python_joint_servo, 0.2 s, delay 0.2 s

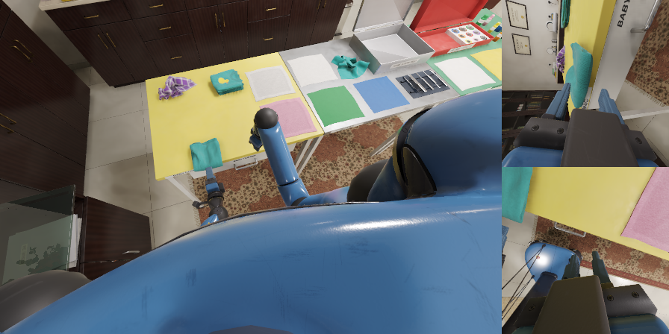R joints -5 3 115 -1 -108 -24, 454 -183 948, 17 0 -98, 48 -87 8, 26. L joints -44 -16 87 -84 -40 9, 437 59 842, 95 -2 -31, -31 0 -95, 55. Torso joints 740. Base. Camera 62 -18 1647, 40 -13 -91, -31 -95 0
right.servo_j([-0.091, 0.052, 2.000, -0.015, -1.892, -0.421])
right.gripper.move(0.026)
left.servo_j([-0.765, -0.286, 1.514, -1.468, -0.703, 0.153])
left.gripper.move(0.055)
torso.move(0.740)
base.move(0.000, 0.000, 0.000)

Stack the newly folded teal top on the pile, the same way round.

right.servo_j([-0.092, 0.051, 2.001, -0.015, -1.892, -0.421])
left.servo_j([-0.759, -0.258, 1.427, -1.615, -0.708, 0.302])
